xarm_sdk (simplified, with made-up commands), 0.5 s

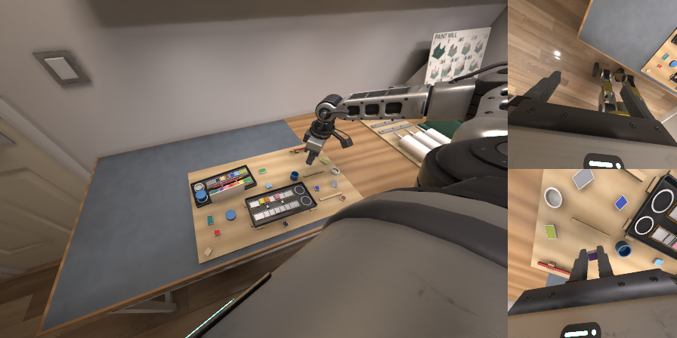R 342 -464 74, 0 -1 -100, -40 92 -1, 18. L 300 300 321, 0 0 -100, 0 -100 0, 110. Base. Head -34 50. Camera 104 -43 535, 53 -36 -77, -56 -83 0
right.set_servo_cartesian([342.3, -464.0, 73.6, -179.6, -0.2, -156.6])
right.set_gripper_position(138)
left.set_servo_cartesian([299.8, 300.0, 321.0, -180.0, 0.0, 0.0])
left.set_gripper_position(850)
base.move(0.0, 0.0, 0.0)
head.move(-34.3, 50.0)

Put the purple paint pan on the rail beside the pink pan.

right.set_servo_cartesian([317.3, -364.5, 62.7, -179.8, -0.1, -134.6])
right.set_gripper_position(0)
base.move(-0.1, 0.0, 0.0)
